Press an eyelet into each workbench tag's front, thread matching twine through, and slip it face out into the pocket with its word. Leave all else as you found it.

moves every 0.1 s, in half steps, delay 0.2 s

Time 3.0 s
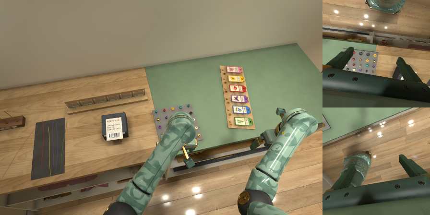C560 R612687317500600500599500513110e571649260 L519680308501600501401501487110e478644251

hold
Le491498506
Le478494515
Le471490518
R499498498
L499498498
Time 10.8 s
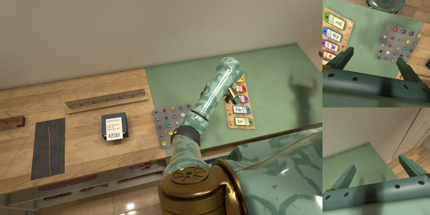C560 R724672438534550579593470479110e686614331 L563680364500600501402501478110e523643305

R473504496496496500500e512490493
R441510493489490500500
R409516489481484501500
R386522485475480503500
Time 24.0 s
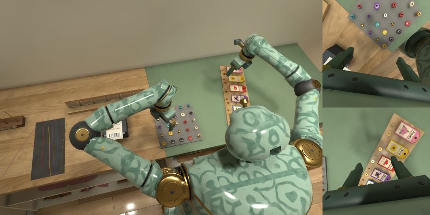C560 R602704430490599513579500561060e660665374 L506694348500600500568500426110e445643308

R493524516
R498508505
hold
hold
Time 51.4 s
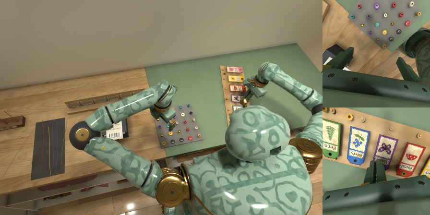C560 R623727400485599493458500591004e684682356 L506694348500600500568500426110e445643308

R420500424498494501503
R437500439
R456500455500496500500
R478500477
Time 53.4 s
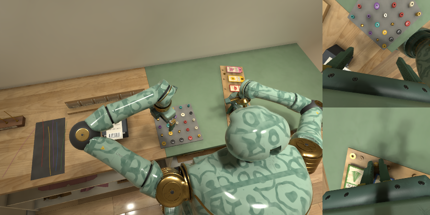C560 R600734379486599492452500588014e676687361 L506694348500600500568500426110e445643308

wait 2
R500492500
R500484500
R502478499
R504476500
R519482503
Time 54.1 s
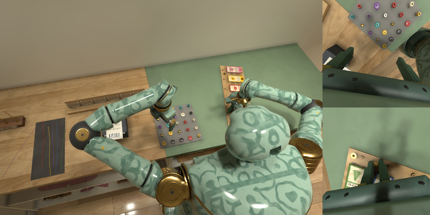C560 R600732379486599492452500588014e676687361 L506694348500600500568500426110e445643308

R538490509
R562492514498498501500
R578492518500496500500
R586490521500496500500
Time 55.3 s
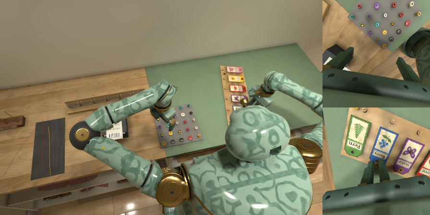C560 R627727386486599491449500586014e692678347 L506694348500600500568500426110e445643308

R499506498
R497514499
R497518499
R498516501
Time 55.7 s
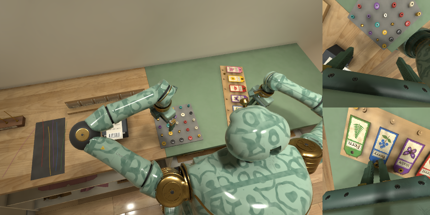C560 R627728386486599491449500586014e692679347 L506694348500600500568500426110e445643308

R500512500
R502508499
hold
R499502498
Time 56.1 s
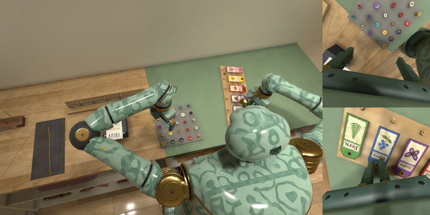C560 R626731386486599491449500586014e692680347 L506694348500600500568500426110e445643308

hold
R499500498500500500510
R500498500500500500507
hold
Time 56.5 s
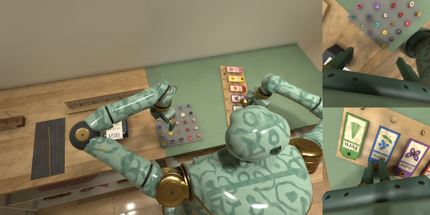C560 R626731386486599491449500586024e692680347 L506694348500600500568500426110e445643308

R499494498
R497490497
R496490495
R496494495
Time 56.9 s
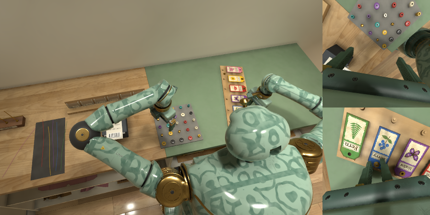C560 R626731386486599491449500586021e692680347 L506694348500600500568500426110e445643308

hold
hold
R500500500500500500479
hold
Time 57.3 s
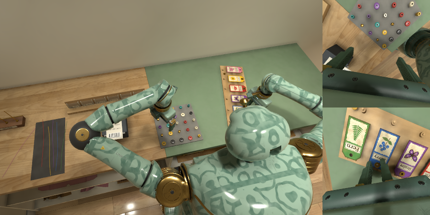C560 R626730385486599491449500586021e692680347 L506694348500600500568500426110e445643308

hold
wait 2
R499502498
R499506498
R499510498
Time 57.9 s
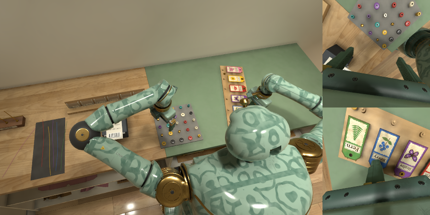C560 R626730385486599491449500586000e692680347 L506694348500600500568500426110e445643308

R500514500
R500516500
R500522500
R502524499
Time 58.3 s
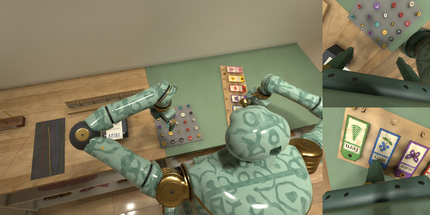C560 R625731385486599491449500586000e692680347 L506694348500600500568500426110e445643308

R502524499
hold
hold
R502510499
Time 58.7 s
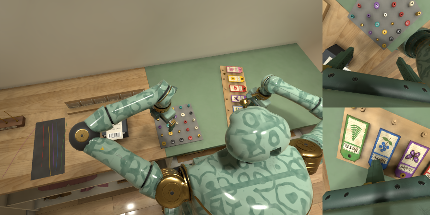C560 R625732385485599492449500586000e692681347 L506694347500600500568500426110e445643308

R502494499
R500478500
R496468495500498500510
R483476483500494500507
R463492467500490500503
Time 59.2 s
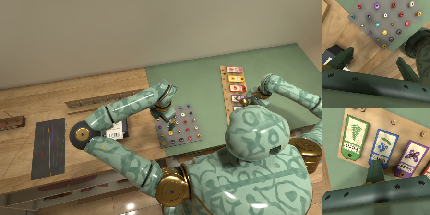C560 R625729385486599491449500586000e692679348 L506694348500600500568500426110e445643309

R441500448500486500500
R422502434500482500506
R415502428500480500500
R419502431500480500503
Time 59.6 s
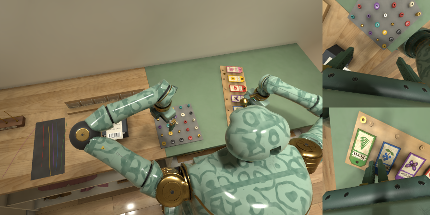C560 R616727377487599490442500581015e687681353 L506694348500600500568500426110e445643308

R437500445501484502500
R457500461499488503500
R477500479498494501500
hold
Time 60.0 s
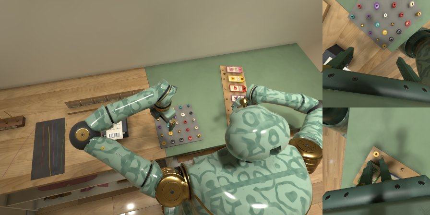C560 R601728365488599489432500573018e678684361 L506694348500600500568500426110e445643308

hold
hold
R500508500
R496518500
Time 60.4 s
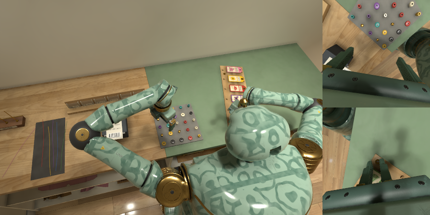C560 R599728363488599488431500572018e677685362 L506694348500600500568500426110e445643308

R497524499
R500522500
R500516500
R500510500
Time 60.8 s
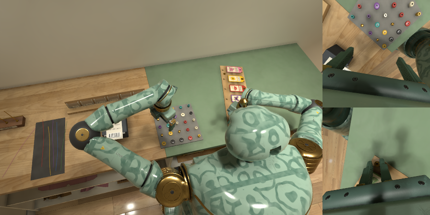C560 R599732363488599488431501572018e676687361 L506694348500600500568500426110e445643308

hold
hold
R500500500
R500500500500500500489
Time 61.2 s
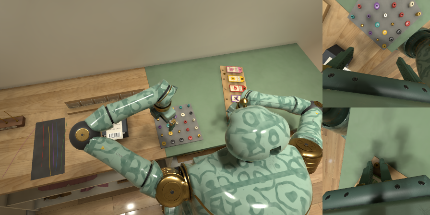C560 R599734363488599488431501572018e676688361 L506694348500600500568500426110e445643308

hold
hold
hold
hold
hold
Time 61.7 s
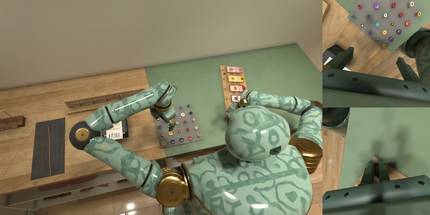C560 R599734363488599488431501572013e676688361 L506694348500600500568500426110e445643308

R499492498
R499486498
R499480498
R506476500
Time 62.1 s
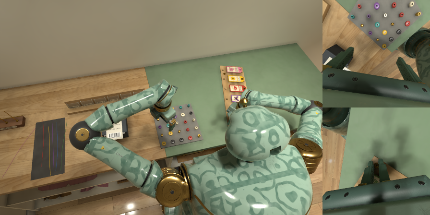C560 R598732363488599488431500572013e676688361 L506694348500600500568500426110e445643308

R529480503500504500500
R559488507500508500500
R591490513500512500500
R610488516500514500500
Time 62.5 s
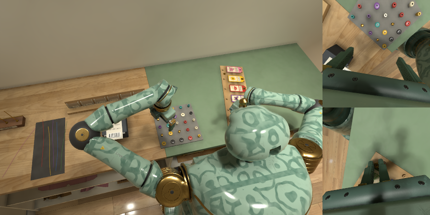C560 R604729364488599488433500574013e682684357 L506694348500600500568500426110e445643308

R598490514500512500500
R572494508500508500500
R538496504
R512498502499502498500
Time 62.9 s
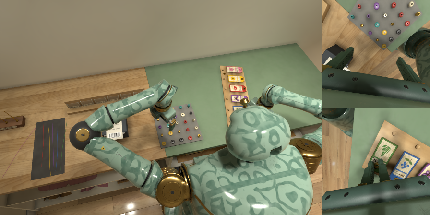C560 R624727367486598489439500579013e697676341 L506694348500600500568500426110e445643308

hold
hold
R500508500
R500514500
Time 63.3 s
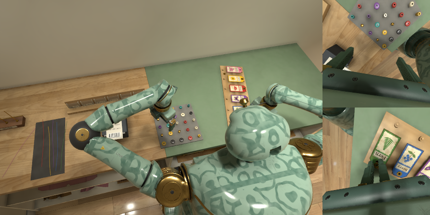C560 R625727367487599489440501580013e697676340 L506694348500600500568500426110e445643308

R499518498
R499514498
R499510498
R500508500
